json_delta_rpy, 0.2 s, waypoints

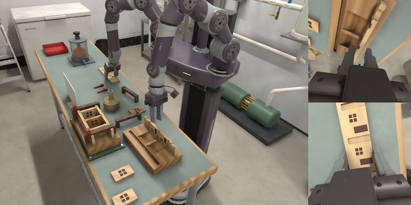R 170 -527 19, -11 -42 -90, -97 24 0, 59. L 395 102 142, 14 19 -97, -99 1 -14, 26. Base. Camera 982 615 782, -60 -55 -58, -69 72 3

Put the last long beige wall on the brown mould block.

{"right": {"position": {"x": 0.1, "y": 0.0, "z": -0.1}, "grip": 0.52}, "left": {"position": {"x": -3.7, "y": -19.6, "z": 6.4}, "rotation": {"roll": -7.7, "pitch": -1.2, "yaw": 4.6}, "grip": 0.38}, "base": {"forward": 0.1, "left": 0.0, "turn_left": 0.0}}
